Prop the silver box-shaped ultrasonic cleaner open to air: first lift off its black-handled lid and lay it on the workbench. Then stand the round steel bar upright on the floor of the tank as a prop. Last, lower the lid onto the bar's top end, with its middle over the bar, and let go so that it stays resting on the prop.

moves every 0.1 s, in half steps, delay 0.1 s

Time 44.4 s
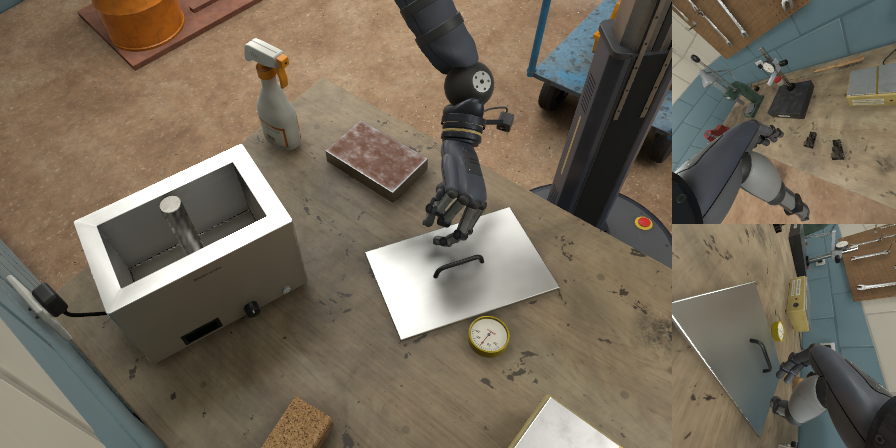C554 R519690381444576468541492409026t515526624i524567626m506567625r490541566l478539559e501595462 L638622340500600500495500600096t515512623i521394624m504394625r487393622l472396602e714594380

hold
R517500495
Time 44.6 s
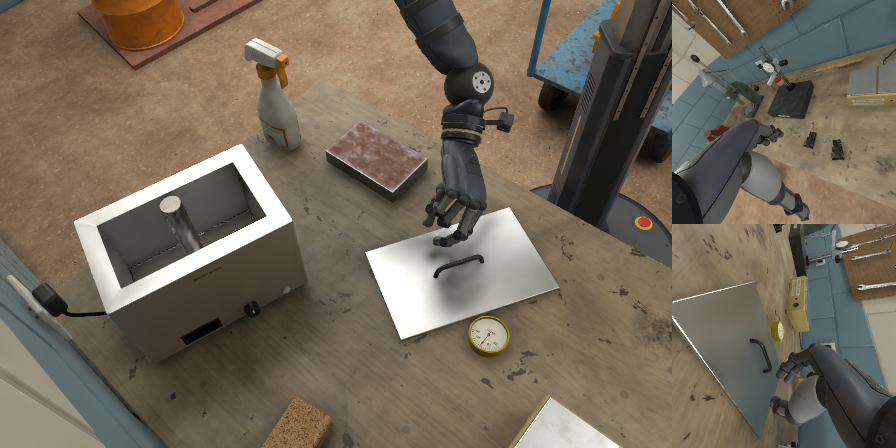C554 R519690381444576468541492409026t515526624i524567626m506567625r490541566l478539559e501596462 L638622339500600500495500600096t515512623i521394624m504394625r487393622l472396602e714594380

R533502488
R552506480500498500500
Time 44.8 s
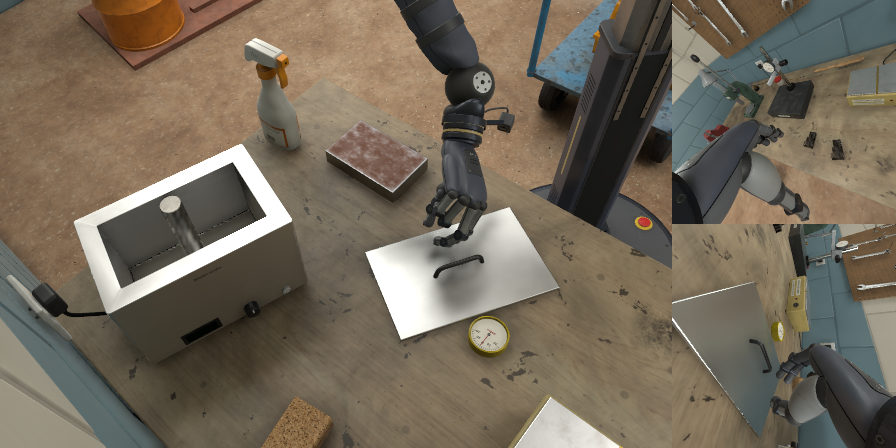C554 R520690381444576468541492409026t515526624i524567626m506567625r490541566l478539559e501595460 L638622340500600500495500600096t515512623i521394624m504394625r487393622l472396602e714594380

R558512475
R545518475502498501500e509508421
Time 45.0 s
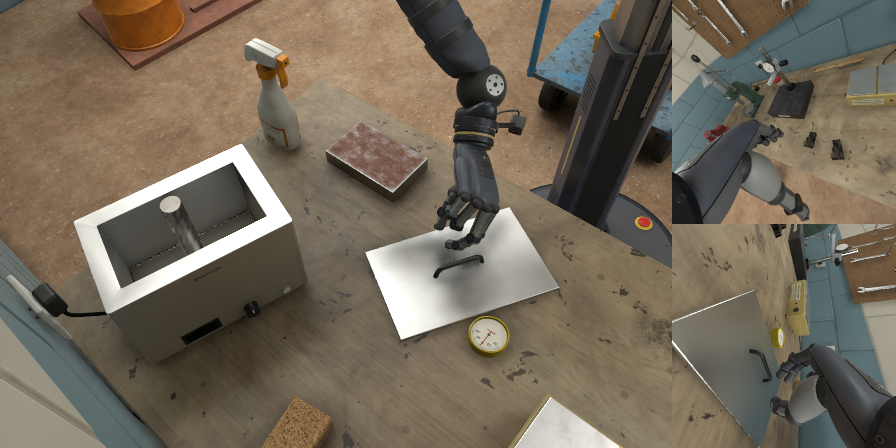C554 R526691378444576467542491410026t515526624i524567626m506567625r490541566l478539559e501595447 L638622340500600500495500600096t515512623i521394624m504394625r487393622l472396602e714594380

R522524479502498501500e511516450
R495530483500498500500e505516474 L500498503
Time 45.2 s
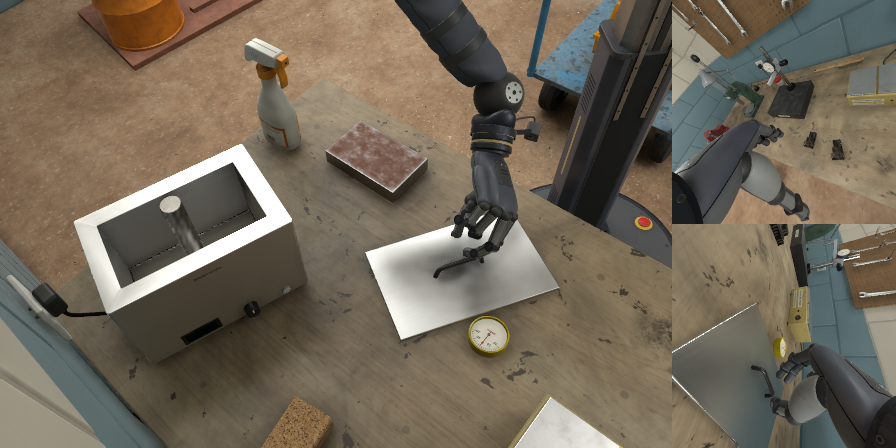C554 R530692376444576467542492410026t515526624i524567626m506567625r490541566l478539559e502596443 L638622339500600500495500600096t515512623i521394624m504394625r487393622l472396602e714594380

R477534487t500503500i500495500m500496500e506514479
R477528487t500504500i500494500m500495500e504512485
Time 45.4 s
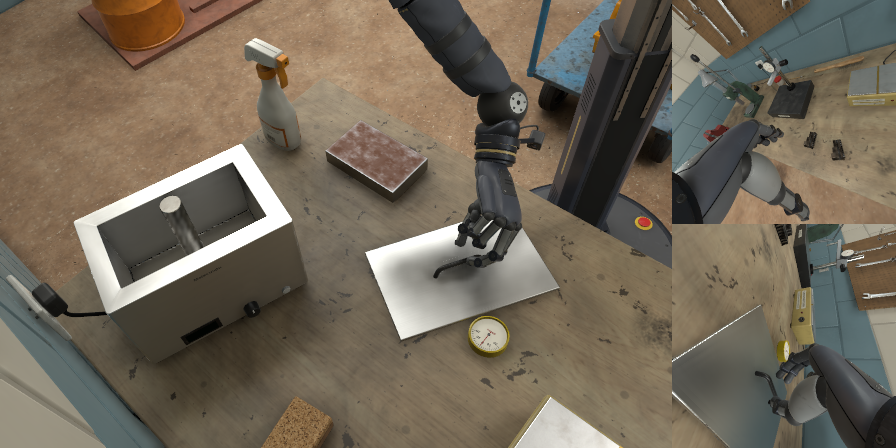C554 R530695374444576467543492410026t515526624i524567626m506568625r490541566l478539559e503598440 L638622339500600500495500600096t515512623i521394624m504394625r487393622l472396602e714594380

R485520490i500494499m500495500e502506491
R494510495t500503500i500494499m500495500e501506498
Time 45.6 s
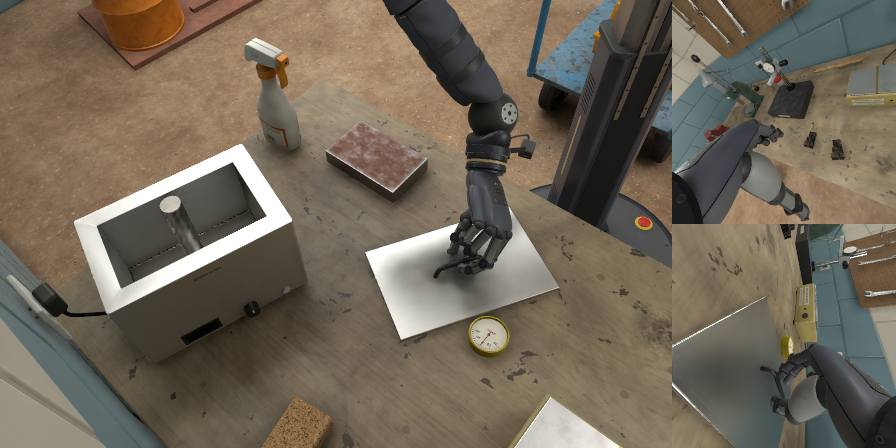C554 R527699372444576467543492410019t515529624i524562626m506564625r490541566l478539559e503600438 L638622340500600500495500600096t515512623i521394624m504394625r487393622l472396602e714594380

Rt500503500i500495500m500495500e500502500
Rm500495500
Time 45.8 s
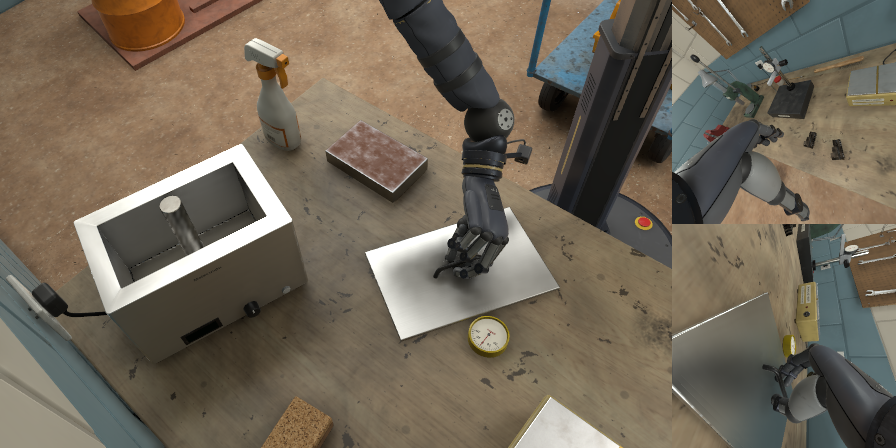C554 R527700371444576467543492410016t516530624i524560625m506562625r490541566l478539559e503600438 L638622339500600500495500600096t515512623i521394624m504394625r487393622l472396602e714594380

R500498500t499503500i500496500m500495500
Rt499503500i500495500m500495500
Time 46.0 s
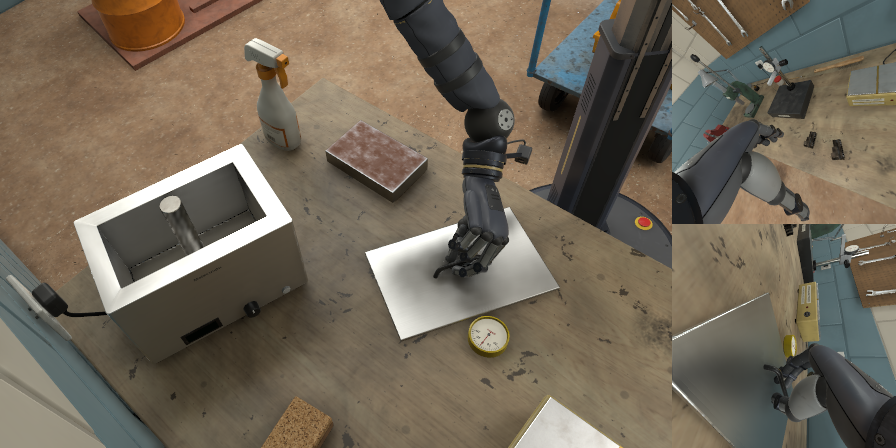C554 R527700372444576467543492410010t516532624i524557625m506558625r490541566l478539559e503600438 L638622340500600500495500600096t515512623i521394624m504394625r487393622l472396602e714594380

Rt500504501i500495500m500500499
Rt500504501i500496500m500502500
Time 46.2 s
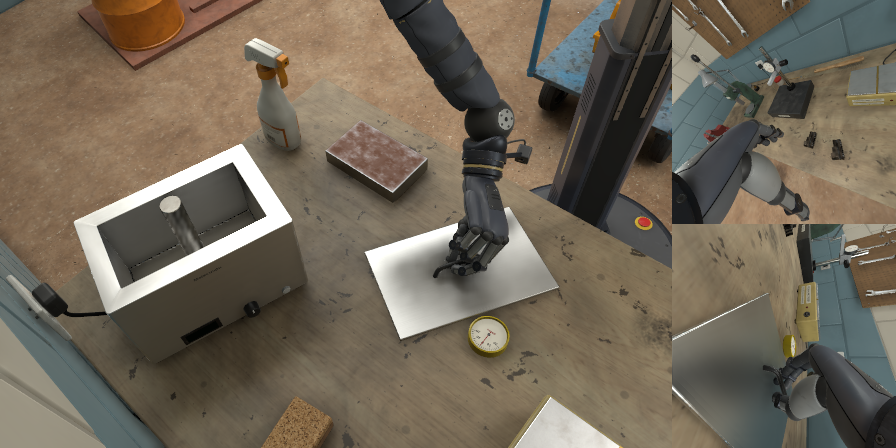C554 R527700372444576467543492410007t515533624i524555625m506556626r490541566l478539559e503600438 L638622340500600500495500600096t515512623i521394624m504394625r487393622l472396602e714594380

Rt500505500m500502500
Rt500503499m500499500
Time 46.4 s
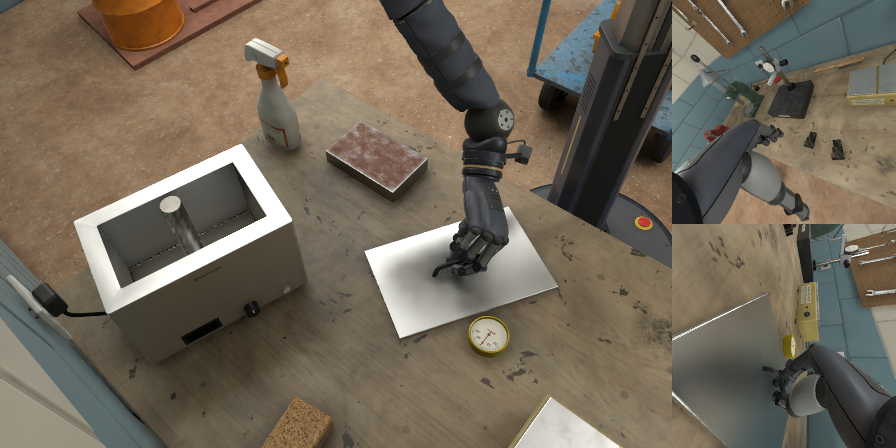C554 R527700372444576467543492410004t515535625i524552626m506557625r490541566l478539559e503600438 L638622339500600500495500600096t515512623i521394624m504394625r487393622l472396602e714594380

Rt500506498i499497499m500497499r500500499
R500498500t501509497i498495498m500496498r500500497l501500497
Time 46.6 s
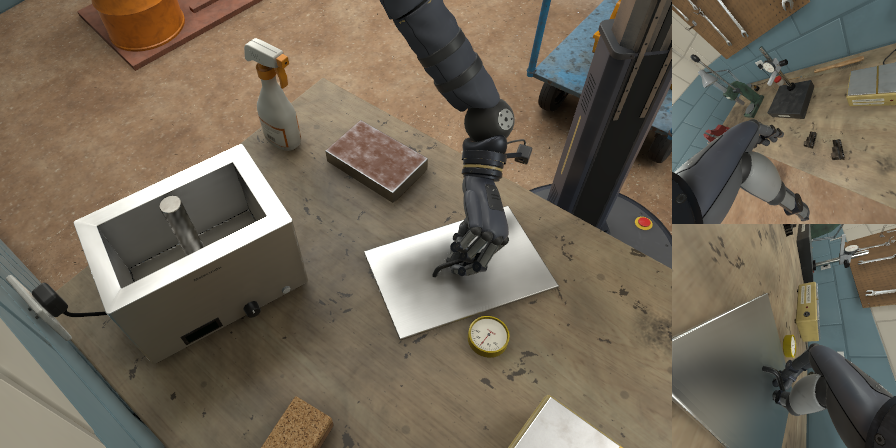C554 R527700372444576467543492410003t515536625i524552626m506556625r490541566l478539559e503600438 L638622340500600500495500600096t515512623i521394624m504394625r487393622l472396602e714594380

R500486500t500505498i499496498m500498499
R500466500t500506498i499496498r500500497
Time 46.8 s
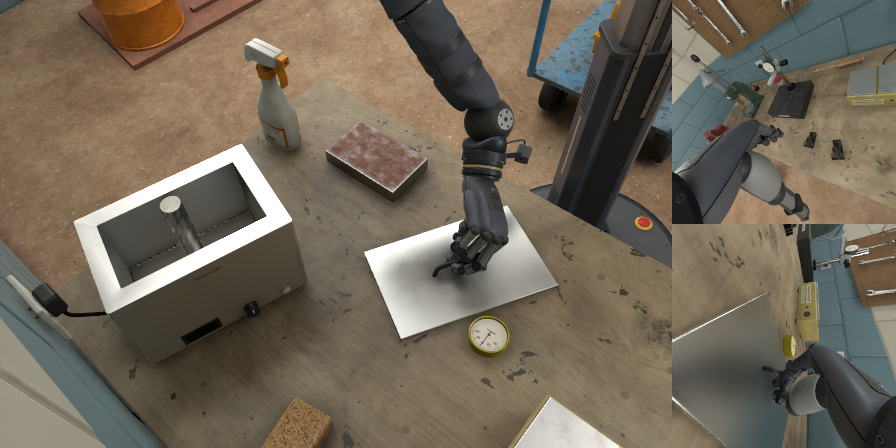C554 R526700372444576467543492410001t515537624i523551625m506555624r490541564l479539557e503600438 L638622339500600500495500600096t515512623i521394624m504394625r487393622l472396602e714594380

R503440500t500507498m500497499r500500497l500500498
R502420501500498500500t500509498m500496499l500500498
